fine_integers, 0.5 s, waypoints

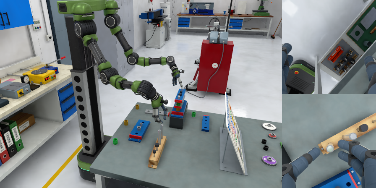R 703 -461 1043, 32 -14 -94, -40 -92 0, 32, tips 0 -25 145, 12 24 147, -12 24 147. L 692 224 980, 24 -3 -97, 58 -80 17, 126, tips 0 75 145, 12 -74 147, -12 -74 147. Base. Camera 943 -1575 1760, -29 85 -43, 95 31 -1
70321,-46097,104318,29604,-6184,5293,3170,0,-2489,14523,1152,2415,14681,-1151,2368,14700,69227,22424,98026,28657,9501,3277,12610,0,7519,14543,1151,-7410,14652,-1152,-7410,14652,0,0,0

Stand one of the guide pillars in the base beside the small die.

70413,-46081,100182,29605,-6183,5289,2004,0,-1645,14395,1152,1621,14585,-1151,1475,14605,69206,22422,98033,28653,9501,3265,12610,0,7520,14542,1152,-7410,14652,-1151,-7410,14652,8,-5,3
